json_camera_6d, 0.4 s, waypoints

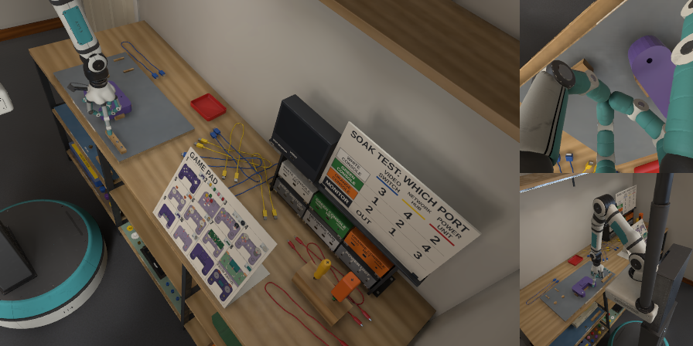R -594 -227 1451, -16 61 78, 76 -43 49, 4, tips 0 -8 133, 102 -33 138, 7 8 133, -7 8 133, -102 -33 138. Base. Camera 1983, 17 -61 -78
{"arm": {"position": [-0.594, -0.227, 1.451], "rotation": [-0.634, -0.667, 0.391, 0.756, -0.429, 0.494], "gripper": 0.004, "thumb": [0.000, -0.008, 0.133], "index": [0.102, -0.033, 0.138], "middle": [0.007, 0.008, 0.133], "ring": [-0.007, 0.008, 0.133], "little": [-0.102, -0.033, 0.138]}, "base": [0.000, 0.000, 0.000]}

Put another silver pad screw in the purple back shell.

{"arm": {"position": [-0.618, -0.264, 1.474], "rotation": [-0.633, -0.670, 0.387, 0.756, -0.429, 0.494], "gripper": 0.000, "thumb": [0.000, -0.006, 0.131], "index": [0.107, -0.035, 0.134], "middle": [0.005, 0.007, 0.132], "ring": [-0.006, 0.007, 0.132], "little": [-0.102, -0.033, 0.138]}, "base": [0.000, 0.000, 0.000]}
